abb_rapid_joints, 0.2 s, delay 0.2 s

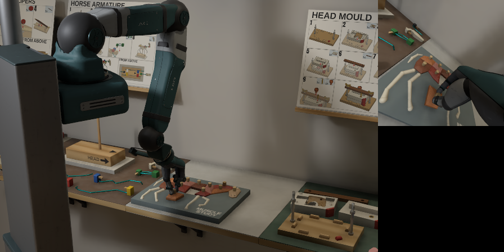R joints -19 82 121 -61 0, 383 125 51, 0 0 -100, 95 32 0, 2, tips 15 35 124, 16 59 125, 6 44 70. Torso joints 968. Camera -473 -1338 820, 50 80 -31, 84 -54 -2
MoveAbsJ [-18.6,82.5,121.3,-60.6,0.2], vmax, fine, tool0;
g_MoveTo 1.5;
Set_thumb [15.1,35.0,124.4];
Set_index [15.7,58.9,125.2];
Set_middle [6.4,44.2,70.5];
Set_torso [968.1];

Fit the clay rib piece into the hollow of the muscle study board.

MoveAbsJ [-18.0,79.1,121.2,-57.1,0.3], vmax, fine, tool0;
g_MoveTo 0.0;
Set_thumb [15.2,38.2,123.5];
Set_index [15.7,56.2,124.3];
Set_middle [6.4,44.1,69.2];
